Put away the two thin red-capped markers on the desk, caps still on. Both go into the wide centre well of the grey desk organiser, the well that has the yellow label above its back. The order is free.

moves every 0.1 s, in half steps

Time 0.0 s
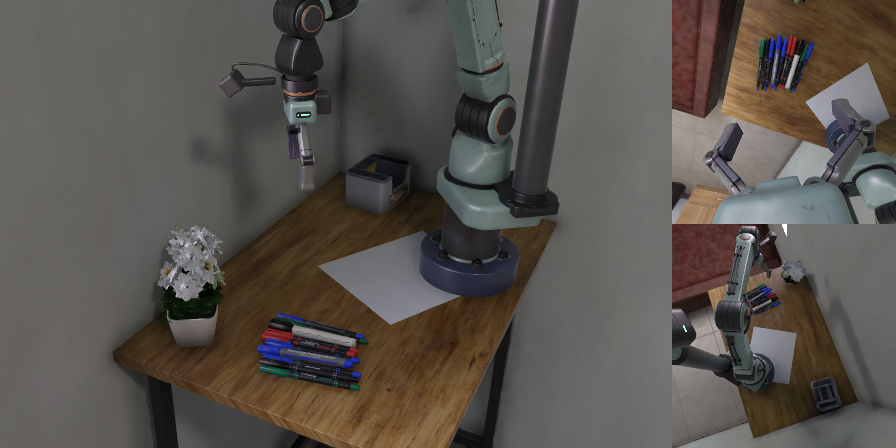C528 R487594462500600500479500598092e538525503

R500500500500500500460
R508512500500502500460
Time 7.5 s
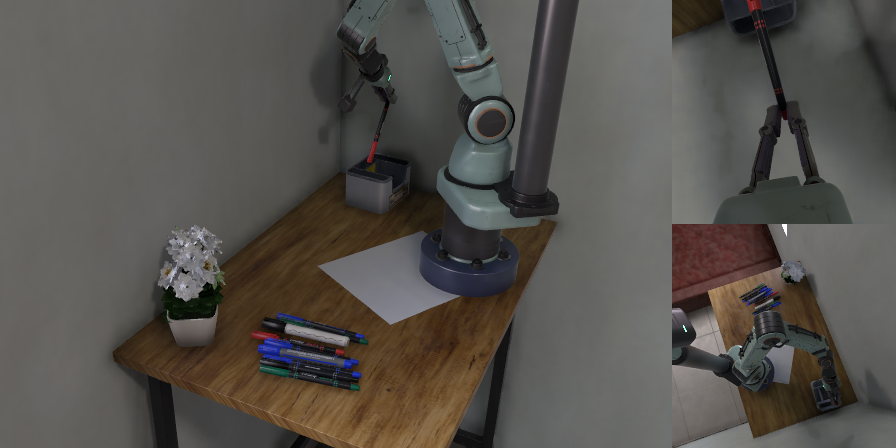C528 R525610598532566568411496545008e527527525

R515514545
hold
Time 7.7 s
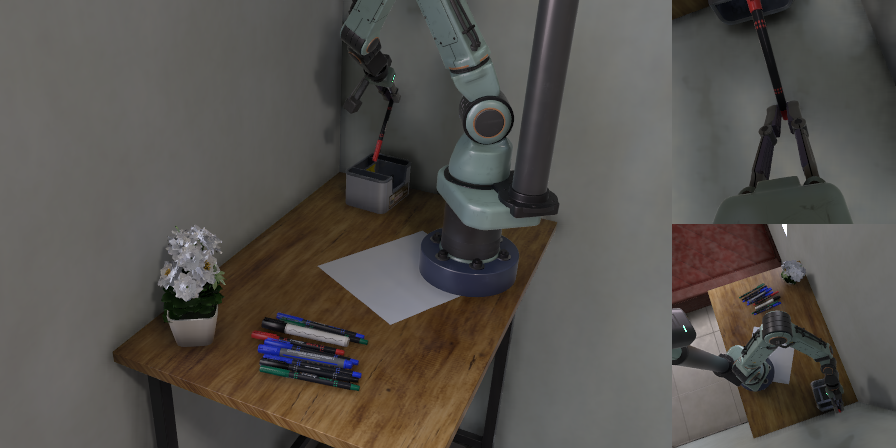C528 R527612602531565569410497544008e524528527

hold
hold
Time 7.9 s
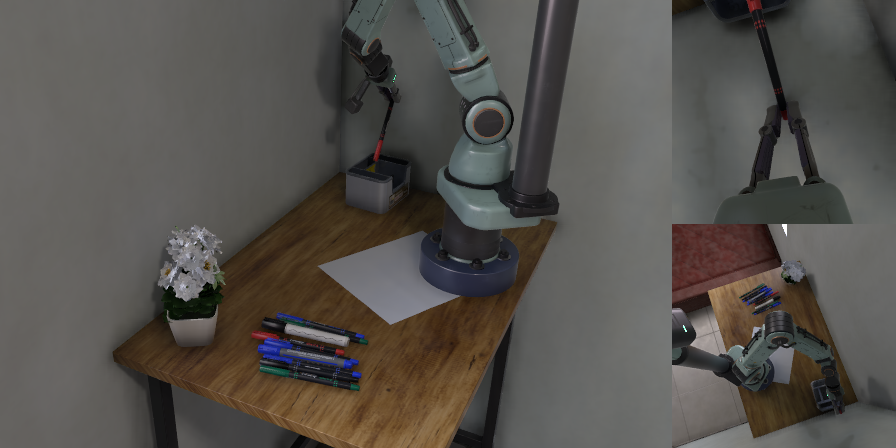C528 R527612603531565569410496544008e524529527

hold
hold
R496518499
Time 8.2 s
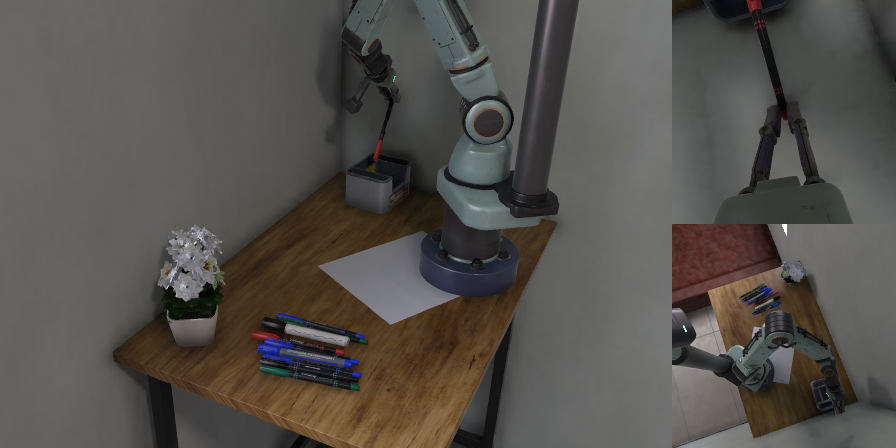C528 R527612603531565569410496544008e524529527

R493538496
R493564493
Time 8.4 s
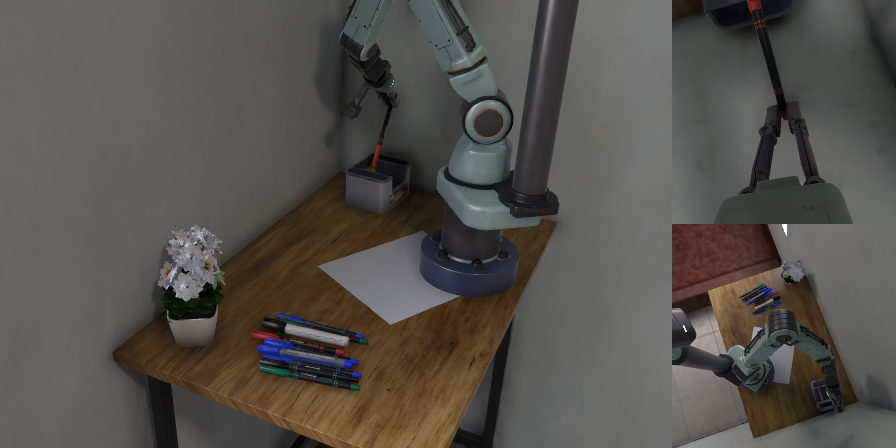C528 R526615603531565569410496544008e521530528

R491578492
R491580492
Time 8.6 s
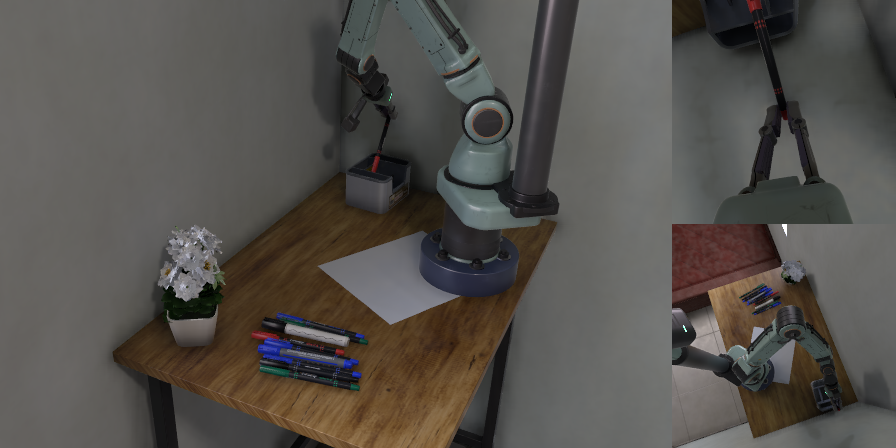C528 R525622602531565570410496544008e515534529

R491572492
R494554495
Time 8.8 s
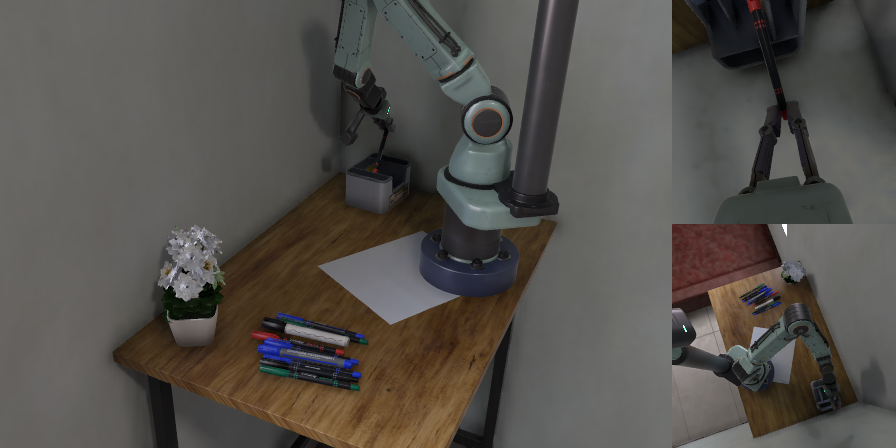C528 R525628602531565569410496544008e510539530

R496538496
R499520499
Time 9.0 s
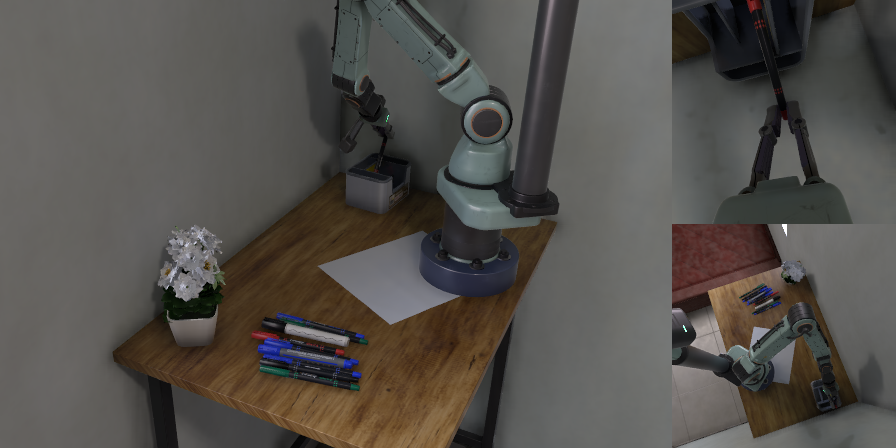C528 R524631601531565569410496544008e507542531

hold
hold
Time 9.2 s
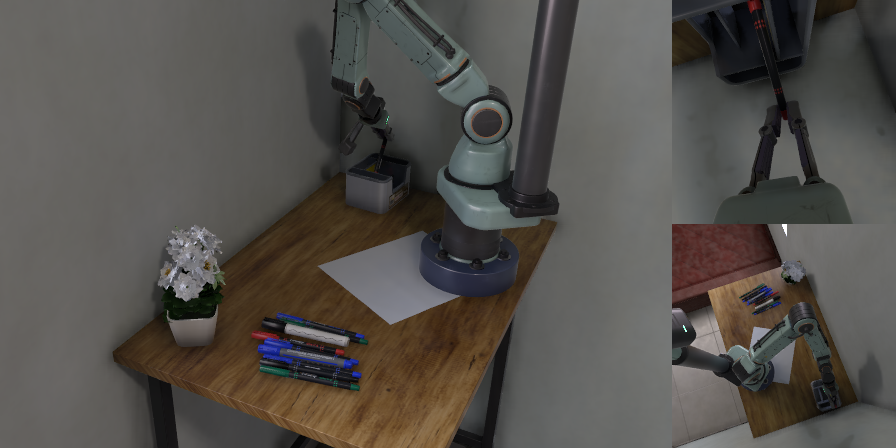C528 R524632601531565569410496544008e506543532

hold
R500500500500500500510
R500500500500500500506
hold
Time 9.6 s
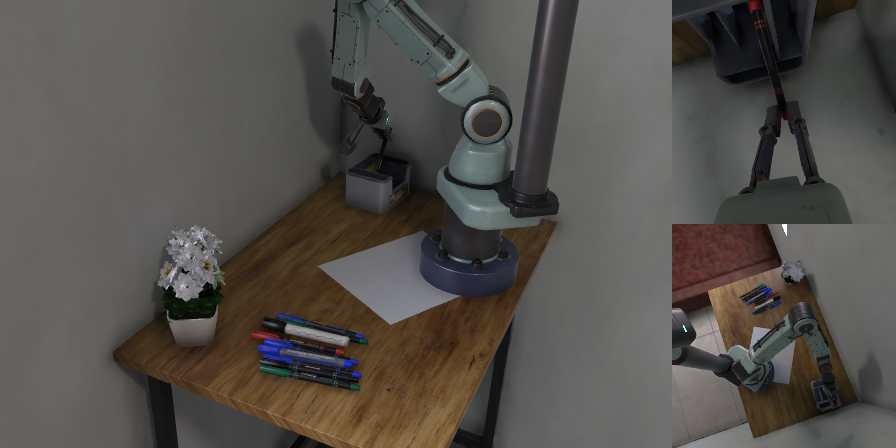C528 R524632601531565569410496544008e506543532

hold
R500496497
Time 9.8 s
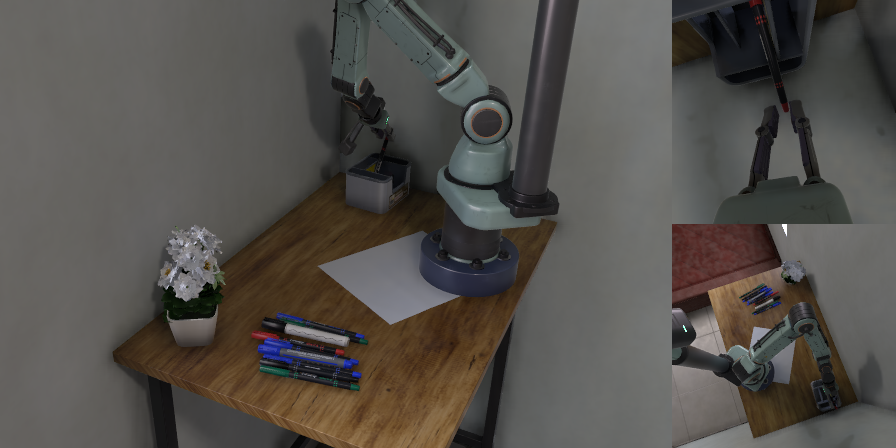C528 R524632601531565569410496544014e506543532

R498476493
R497452480
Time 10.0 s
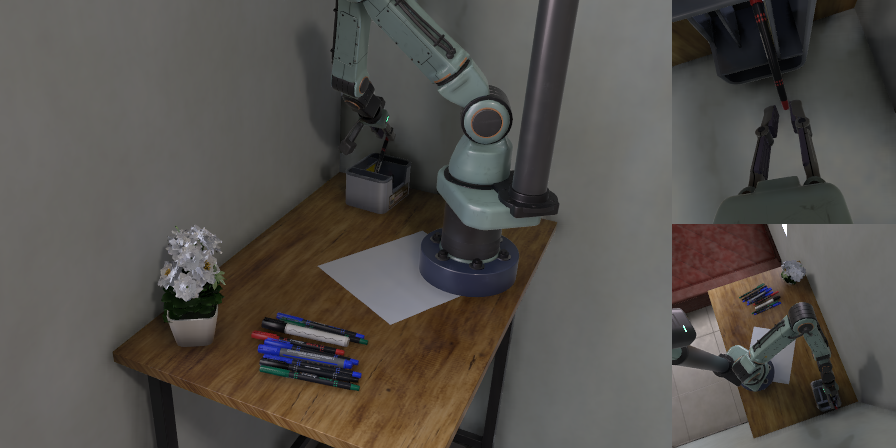C528 R524631601531565569410496544014e507542531

R493434449499504504500
R490430417496508507500
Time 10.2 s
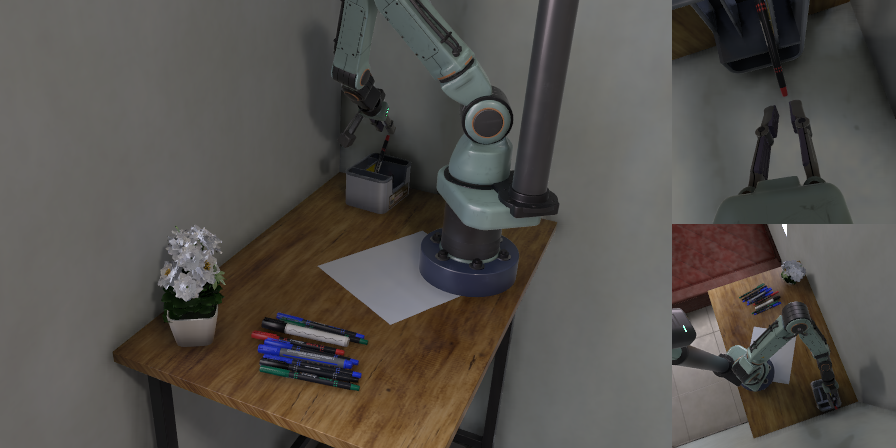C528 R524626598531565569410496544014e511537528

R487442389493518513500
R485460373488526516500
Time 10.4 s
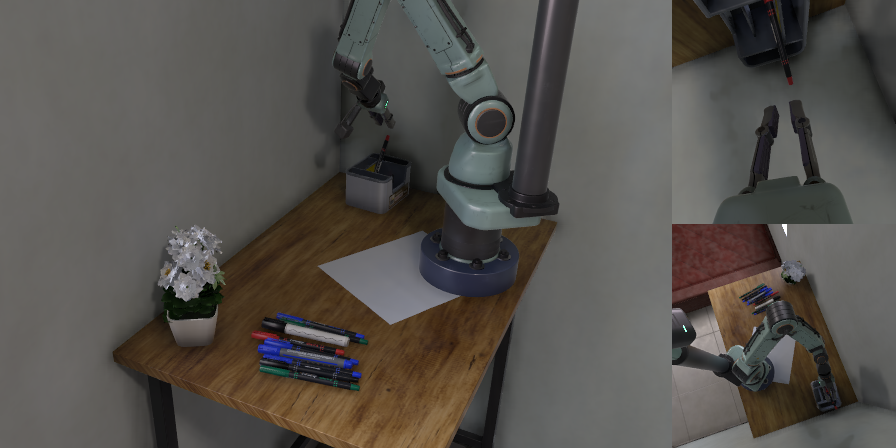C528 R523620589531567567412494547014e520530522

R485476367485534519500
R486486363482538519500
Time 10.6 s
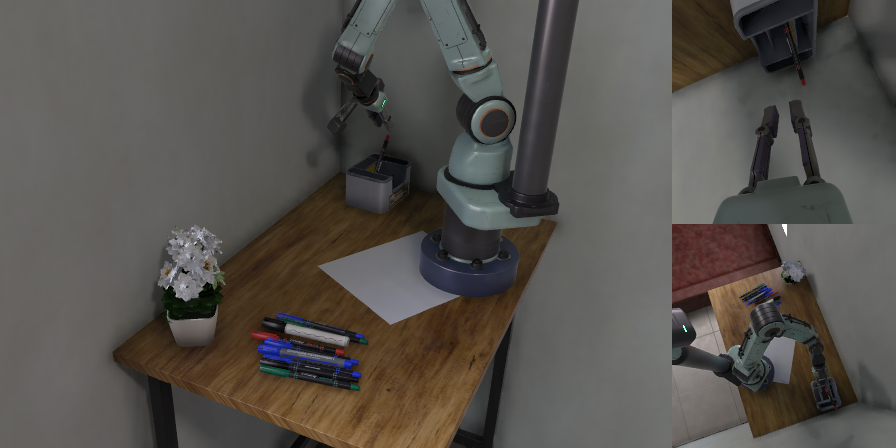C528 R521618578533572561417491555014e527527519

R486492363481542518500
R487498362478542518500
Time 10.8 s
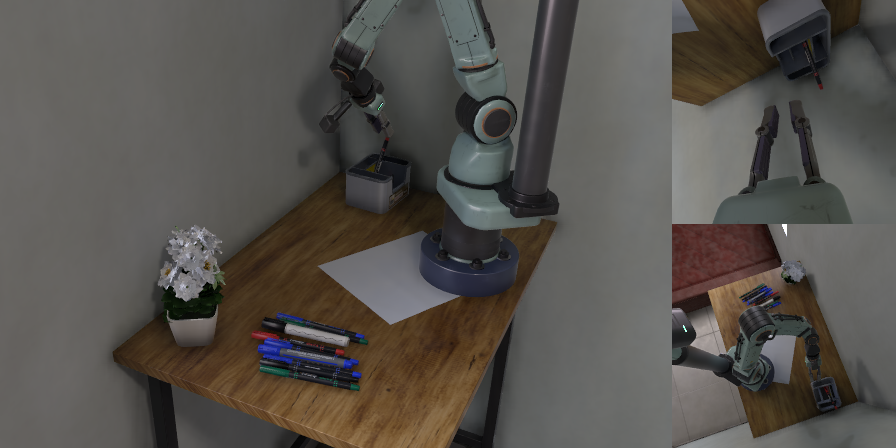C528 R520617566535577553425490565014e533524517

R486502363478544518500
R487506362479544516500
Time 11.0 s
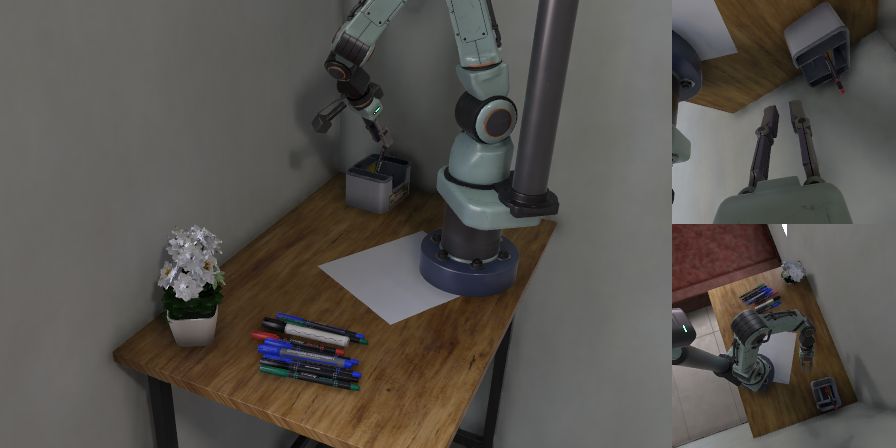C528 R519617554537582543434490574014e537523516

R487508362482544516500
R489510363485544519500
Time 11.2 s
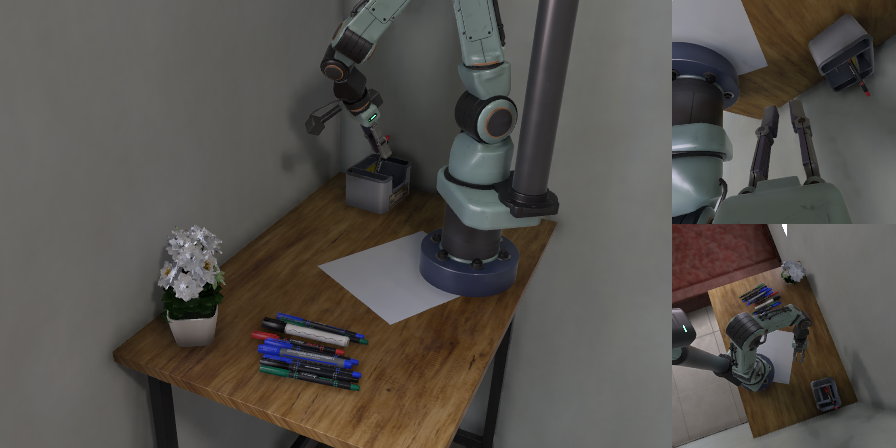C528 R518617543538586534444492583014e539522516

R488512367487542523500
R489514372488542524500
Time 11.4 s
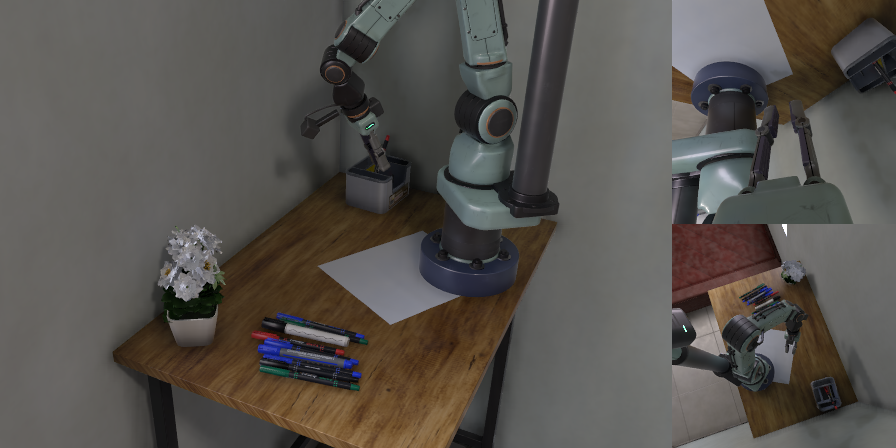C528 R517618531536589526456492589014e542522516

R491514373491542527500
R492514377492542531500
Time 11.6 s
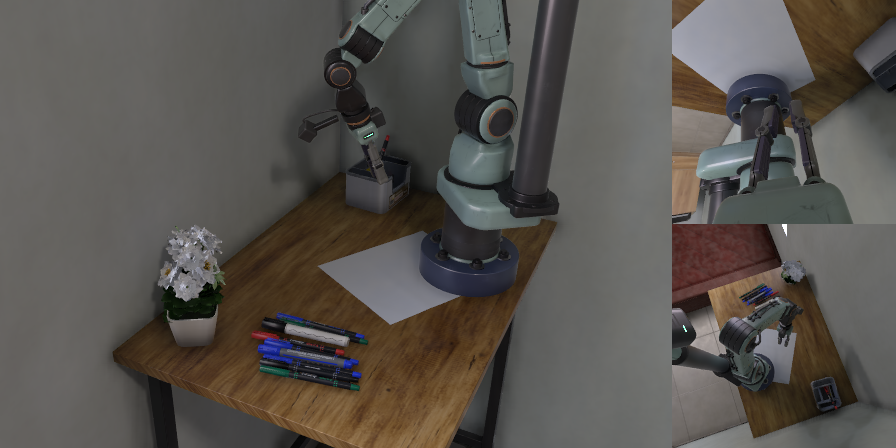C528 R516619521532593520467491594014e544521515

R492516380494540533500
R492518383495538534500
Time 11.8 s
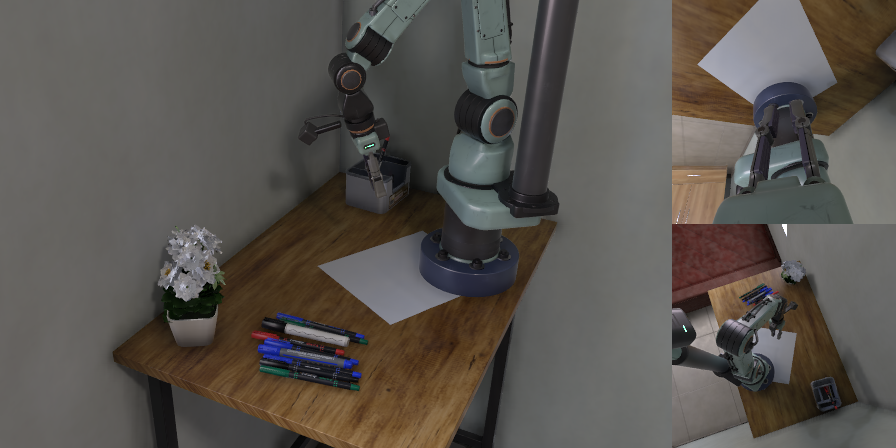C528 R515621511525596515479490597014e545521515

R492518386495536534500
R492518386494536536500
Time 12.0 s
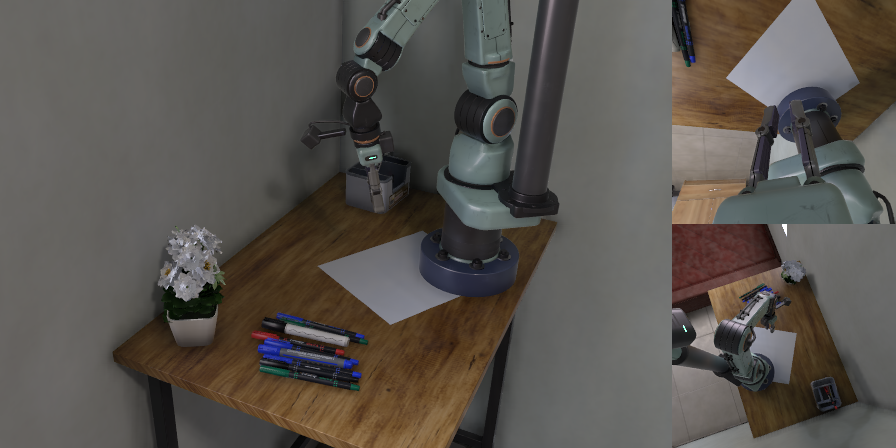C528 R514622501516598513491489599014e546521513

R492520386494536536500
R494522384494536536500
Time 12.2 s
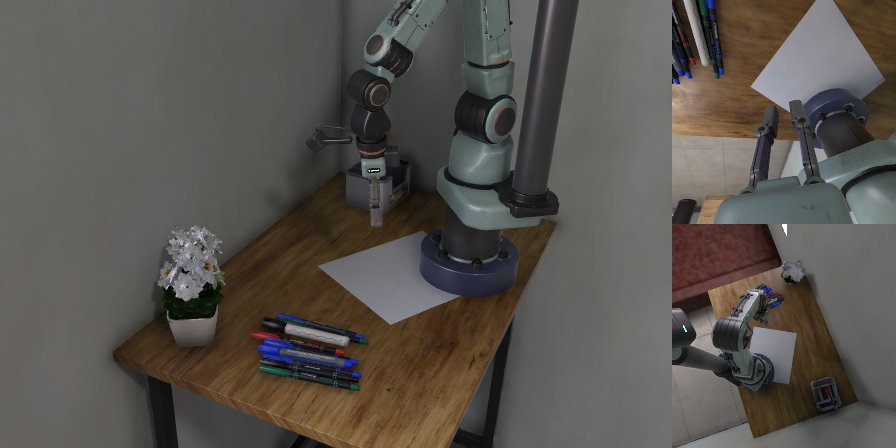C528 R514624491507599510502490599014e546521511

R495526383493534534500
R496528378493534534500
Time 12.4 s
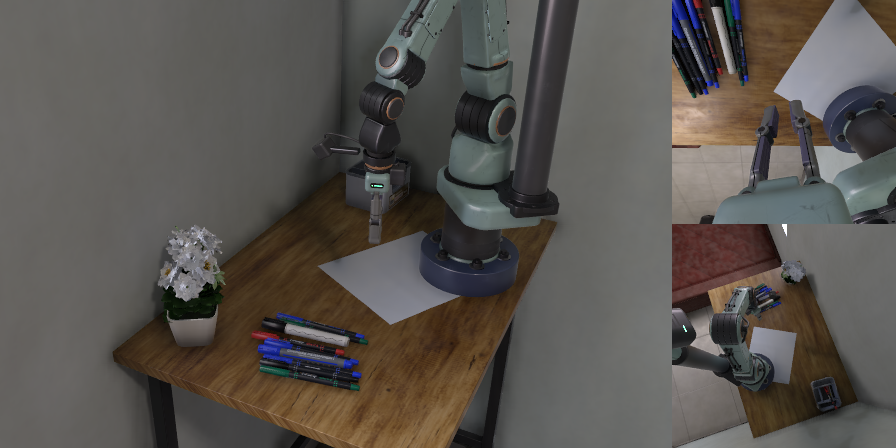C528 R513626481498600509513492599014e544522507

R498534374491530530500
R501540377492524523500
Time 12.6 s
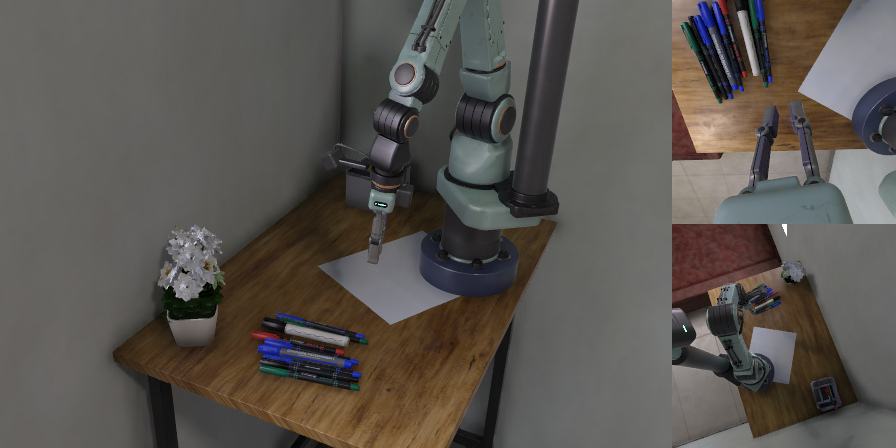C528 R513628471489599507523496597014e542524500

R503544398493514513500
R505542425
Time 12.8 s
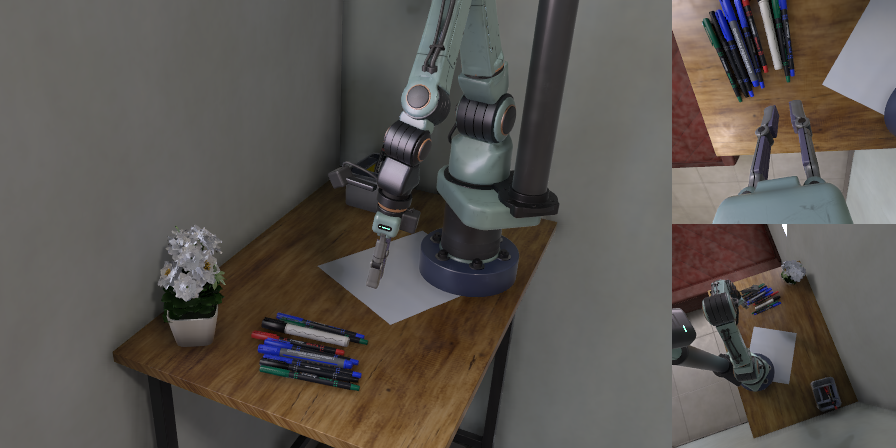C528 R513632461484599506528499596014e539528493

R502530458497502503500
R502516480
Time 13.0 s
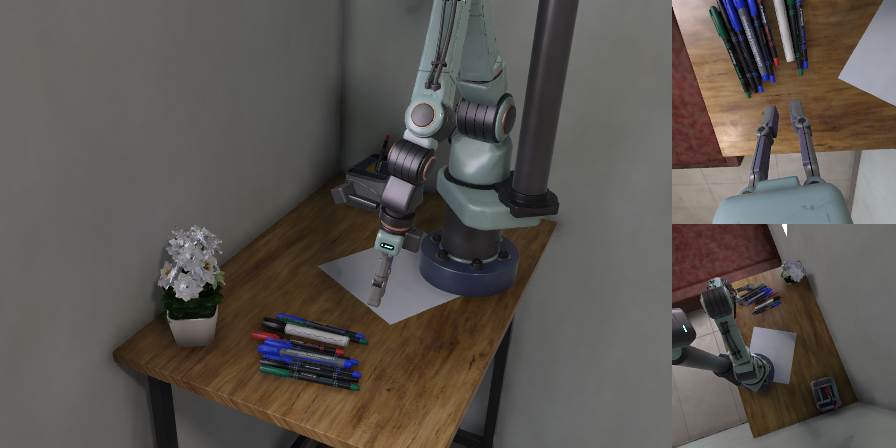C528 R513635456484599505529500596014e537530488

hold
hold
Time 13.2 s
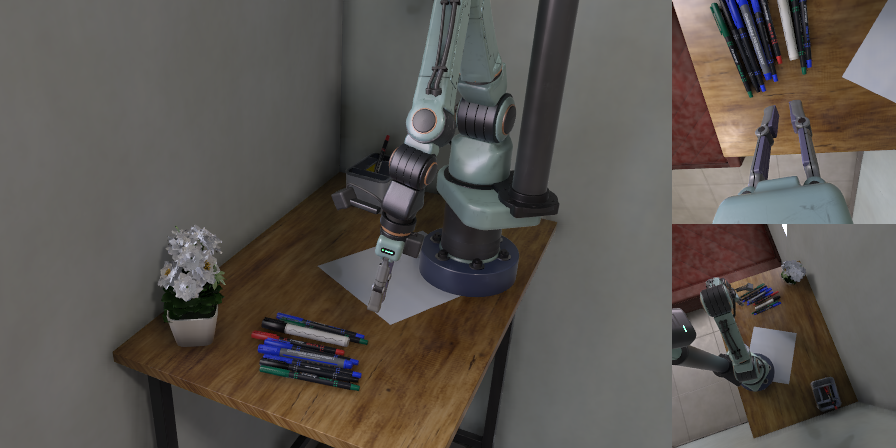C528 R513636455483598505529500596014e537531488

hold
R499518501
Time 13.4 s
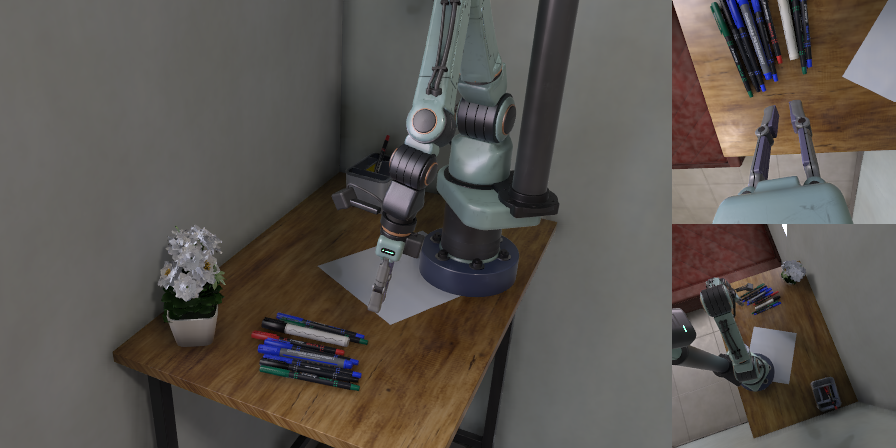C528 R514636455483598505529500596014e537531488

R499536501
R500564503
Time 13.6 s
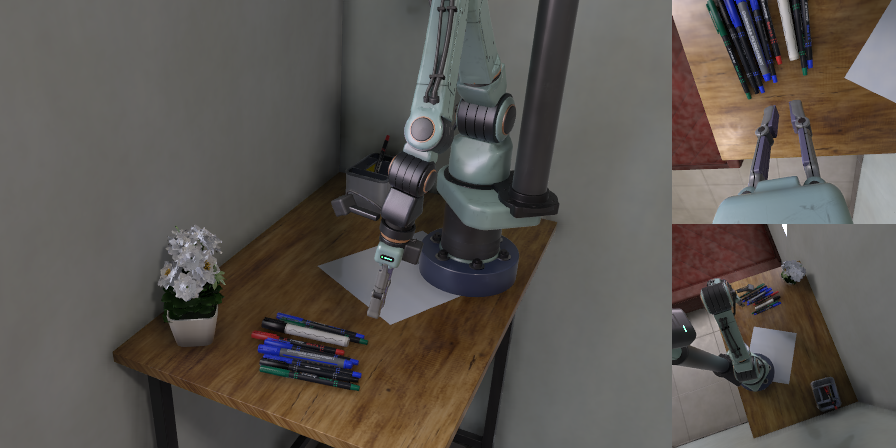C528 R513639455483598505529500596014e536532486

R500580503
R500590503
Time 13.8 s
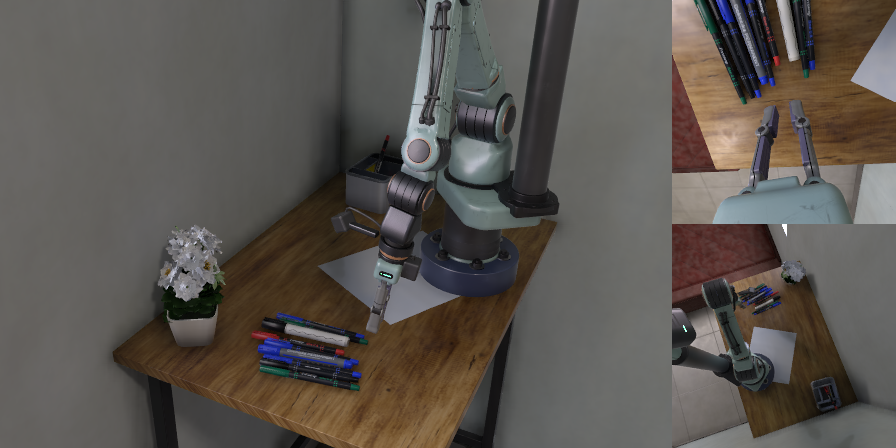C528 R513647456483598505529500596014e533536482

R499588501
R494576503
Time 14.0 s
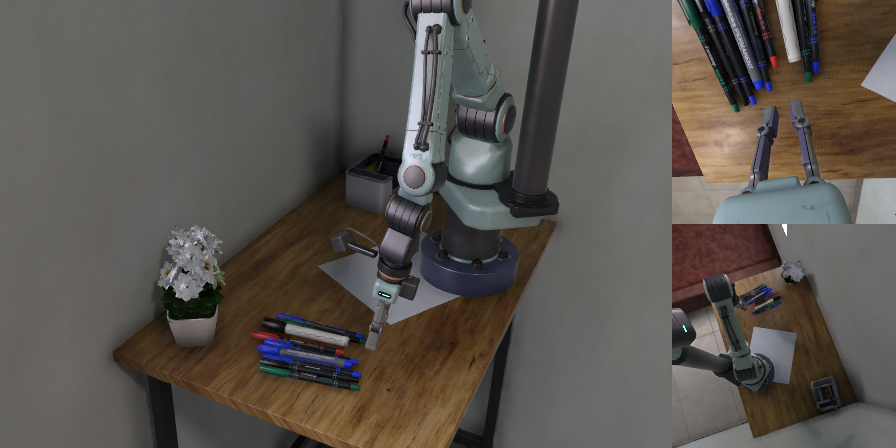C528 R513654456483598505529500596014e530541477

R489558503
R479536508
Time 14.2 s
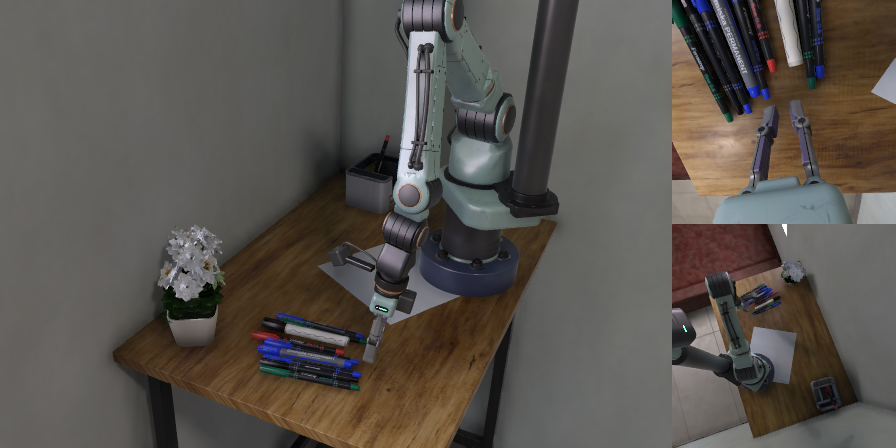C528 R512659456483598505529500596014e527545474

R469516509
R464504512
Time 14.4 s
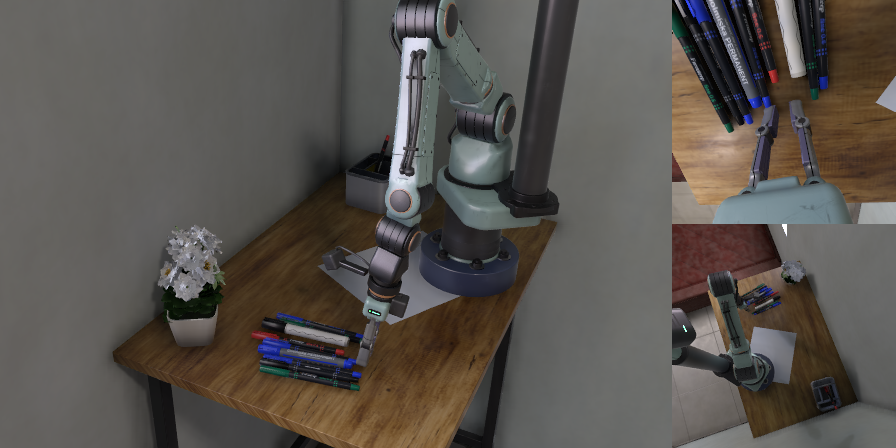C528 R509661457483598505529500596014e525547473

R461500512
R461500512
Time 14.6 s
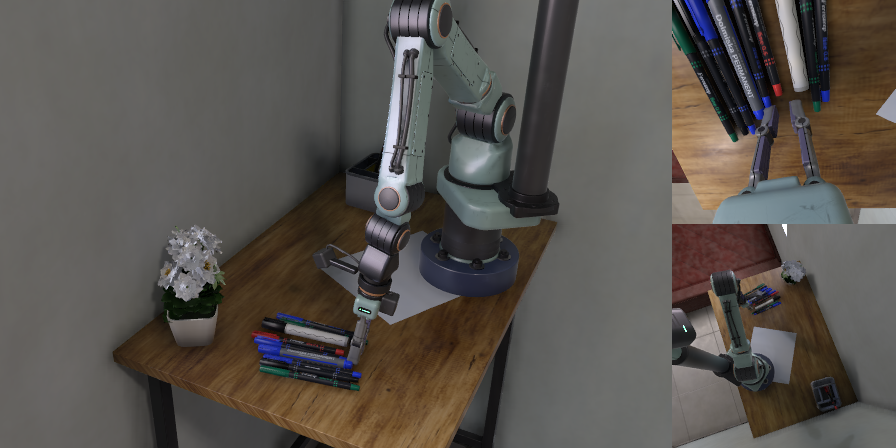C528 R506661458483598505529500596014e524547474

R462500511
R468500508
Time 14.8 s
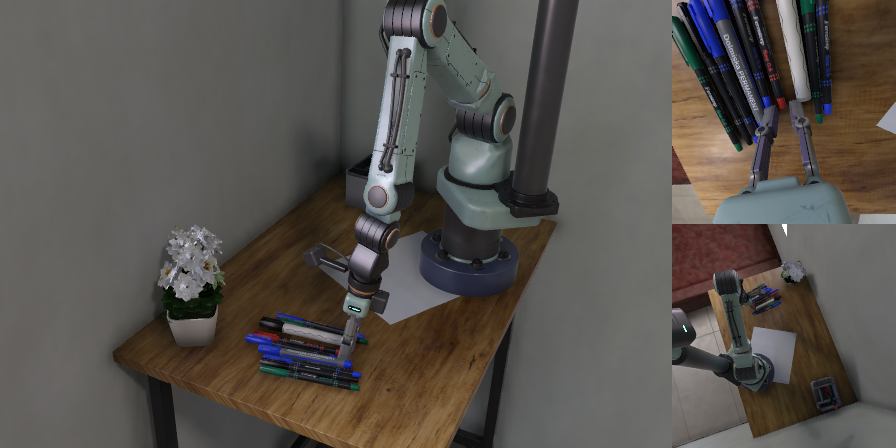C528 R503661459483598505529500596014e522547475

R476500508
R485500505
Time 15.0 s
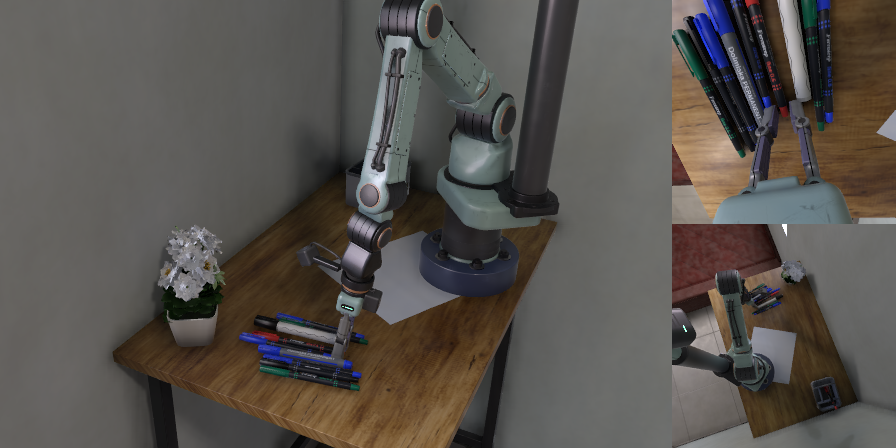C528 R501661460483598505529500596014e521547476

hold
hold
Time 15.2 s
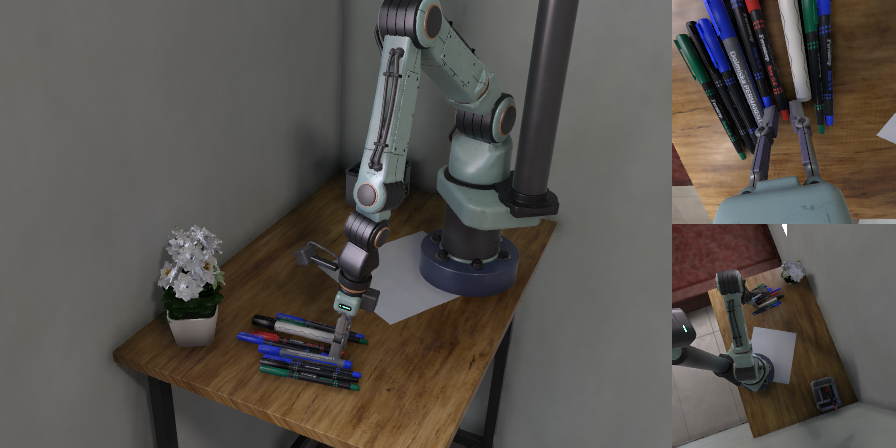C528 R500661460483598505529500596014e521547476

hold
hold
R500500500500500500486
